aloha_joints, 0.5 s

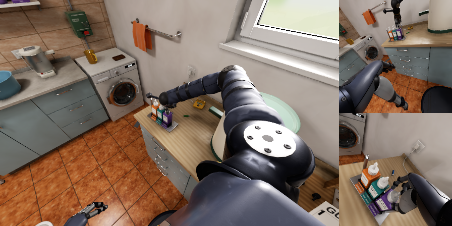R joints 77 60 -112 87 41 -62 116, 555 -467 152, 7 3 -100, 47 -88 0, 19, tips 4 22 124, 26 69 126, 7 44 69, -10 41 63, -21 40 56. L joints -21 14 -1 126 53 -79 -32, 303 120 146, -18 -29 -94, -66 74 -10, 96, tips 15 12 123, 21 -106 124, 4 -106 125, -13 -107 122, -28 -104 102. Torso joints 925. Base. Head -44 47. Camera 107 -55 776, 49 -47 -73, -69 -72 0
[-0.360, 0.249, -0.012, 2.194, 0.926, -1.384, -0.565, 1.00, 0.015, 0.012, 0.123, 0.021, -0.106, 0.124, 0.004, -0.106, 0.125, -0.013, -0.107, 0.122, -0.028, -0.104, 0.102, 1.342, 1.041, -1.950, 1.515, 0.714, -1.084, 2.030, 0.20, 0.004, 0.022, 0.124, 0.026, 0.069, 0.126, 0.007, 0.044, 0.069, -0.010, 0.041, 0.063, -0.021, 0.040, 0.056, 0.925, 0.000, 0.000, 0.000, -0.766, 0.821]

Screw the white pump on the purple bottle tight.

[-0.360, 0.249, -0.012, 2.194, 0.927, -1.384, -0.566, 1.00, 0.015, 0.012, 0.123, 0.021, -0.106, 0.124, 0.004, -0.106, 0.125, -0.013, -0.107, 0.122, -0.028, -0.104, 0.102, 1.342, 1.041, -1.950, 1.514, 0.715, -1.084, 2.029, 0.00, 0.009, 0.042, 0.124, 0.025, 0.048, 0.122, 0.007, 0.044, 0.069, -0.010, 0.041, 0.062, -0.021, 0.040, 0.056, 0.925, 0.000, 0.000, 0.000, -0.766, 0.821]
